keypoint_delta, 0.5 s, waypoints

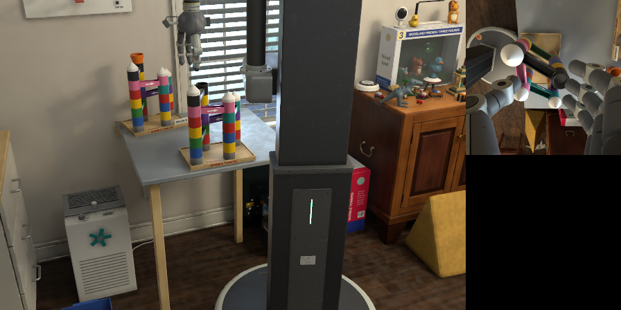R -147 424 1701, -2 100 -1, -31 0 95, 66, tips 0 -46 176, 30 44 178, 0 44 178, -30 44 178. Base. Camera 1526, -1 42 91, 100 1 0

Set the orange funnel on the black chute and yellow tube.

R501576690472499491500499506t500499500i500500500m500500500r500500500 B500500500
